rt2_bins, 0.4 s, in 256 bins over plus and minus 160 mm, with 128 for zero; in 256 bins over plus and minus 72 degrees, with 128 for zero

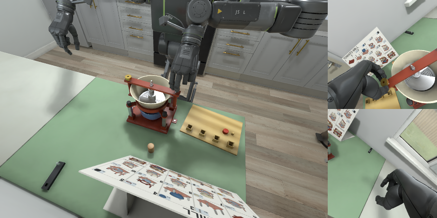R 413 -374 231, 0 0 -100, 100 -1 0, 16, tips 15 25 124, 15 69 125, 7 44 74, -10 40 66, -21 39 60. L 467 115 221, 0 0 -100, -100 1 0, 17, tips 15 -28 124, 23 -62 125, 6 -60 125, -10 -42 56, -22 -42 51. Base. Camera 866 191 562, -62 -19 -76, -32 95 3

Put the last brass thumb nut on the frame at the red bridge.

0 128 128 128 128 128 128 212 128 128 128 128 128 128 128 128 128 128 128 128 128 128 128 128 128 120 129 127 128 249 127 129 128 128 128 128 128 128 128 128 128 128 128 128 128 128 128 128
